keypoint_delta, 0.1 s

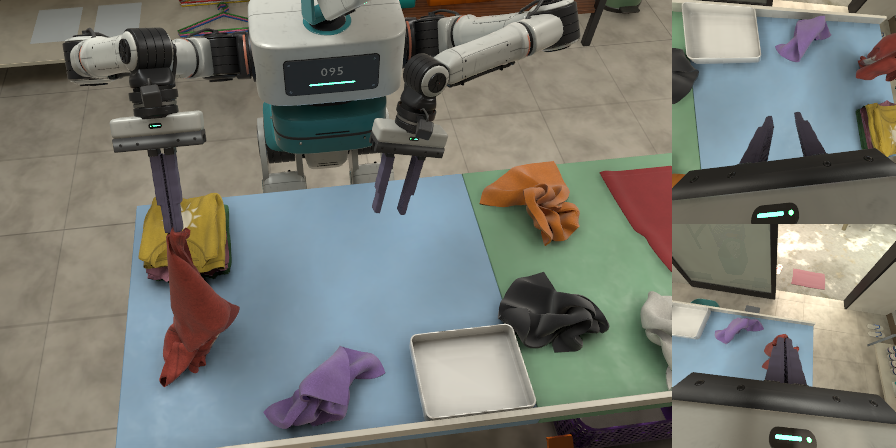R -257 767 577, 8 77 -64, -99 0 -12, 2. L 94 934 742, -20 91 -37, -96 -26 -12, 40. Base. Camera 1115, -1 80 60, 100 1 0

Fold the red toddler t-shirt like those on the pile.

R505470508497487486506487487 L500500500
